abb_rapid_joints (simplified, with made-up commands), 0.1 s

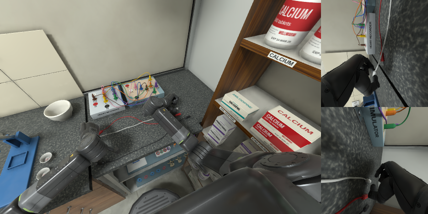R joints 26 7 -24 89 -45 -99 15, 490 -305 23, -23 -71 -66, 93 -37 7, 13, tips 18 27 106, 17 66 108, 6 43 74, -10 40 66, -22 39 59. L joints 34 33 -62 114 -15 -92 22, 471 199 34, 32 67 -67, -93 37 -8, 2, tips 18 -34 106, 19 -57 108, 6 -45 63, -11 -43 56, -22 -42 51. Torso joints 381. Base. Camera 65 -29 571, 62 -25 -74, -37 -93 0
T_ROB_R: MoveAbsJ [25.5,7.2,-24.1,89.0,-45.0,-99.4,14.7], v10, fine, tool0;
T_ROB_R: g_MoveTo 12.7;
T_ROB_R: Set_thumb [17.5,27.2,106.3];
T_ROB_R: Set_index [17.2,66.4,108.1];
T_ROB_R: Set_middle [6.3,43.4,73.7];
T_ROB_R: Set_ring [-10.0,40.0,65.8];
T_ROB_R: Set_little [-21.7,39.0,59.2];
T_ROB_L: MoveAbsJ [34.0,32.6,-61.8,114.5,-15.3,-92.0,21.8], v10, fine, tool0;
T_ROB_L: g_MoveTo 2.4;
T_ROB_L: Set_thumb [17.7,-33.9,106.3];
T_ROB_L: Set_index [18.5,-57.5,108.0];
T_ROB_L: Set_middle [6.5,-45.0,63.2];
T_ROB_L: Set_ring [-10.5,-43.1,56.2];
T_ROB_L: Set_little [-22.1,-42.1,51.1];
Set_torso [380.7];
Set_base [0.0,0.0,0.0];

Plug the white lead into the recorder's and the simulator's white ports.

T_ROB_R: MoveAbsJ [26.9,5.4,-23.3,84.6,-47.5,-101.7,18.4], v200, fine, tool0;
T_ROB_R: g_MoveTo 12.8;
T_ROB_R: Set_thumb [17.2,26.7,106.3];
T_ROB_R: Set_index [17.0,66.1,108.1];
T_ROB_R: Set_middle [6.3,43.4,73.2];
T_ROB_R: Set_ring [-10.0,40.2,65.0];
T_ROB_R: Set_little [-21.4,39.1,58.7];
T_ROB_L: g_MoveTo 0.0;
T_ROB_L: Set_thumb [18.6,-38.3,103.8];
T_ROB_L: Set_index [19.3,-52.8,105.9];
T_ROB_L: Set_middle [6.5,-44.5,63.5];
T_ROB_L: Set_ring [-10.3,-42.7,56.4];
T_ROB_L: Set_little [-21.7,-42.0,51.0];
